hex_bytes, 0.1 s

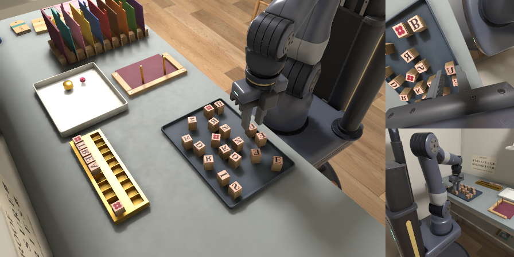R 141 540 520, -1 100 0, 90 1 43, 26. Base. Camera 1390, 0 74 68, 100 0 0

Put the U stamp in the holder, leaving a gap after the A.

800800800800800800C34800800800
